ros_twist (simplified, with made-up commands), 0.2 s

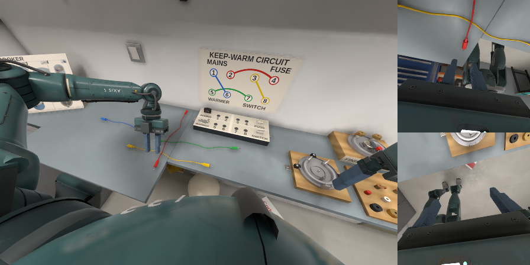R 304 -285 1129, 0 0 -100, 0 -100 0, 110. L 335 284 993, -51 -10 -86, 10 -99 6, 30. Base. Head 18 47. Camera 105 25 1408, 65 21 -73, 31 -95 0

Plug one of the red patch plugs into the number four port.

right_twist: {linear: {x: 0.000, y: 0.000, z: 0.000}, angular: {x: 0.00, y: 0.00, z: 0.00}}
right_gripper: {position: 0.110}
left_twist: {linear: {x: -0.021, y: -0.010, z: -0.097}, angular: {x: 0.13, y: 0.70, z: 0.10}}
left_gripper: {position: 0.030}
cmd_vel: {linear: {x: 0.000, y: 0.000}, angular: {z: 0.00}}
head: {pan: 0.00, tilt: 0.00}
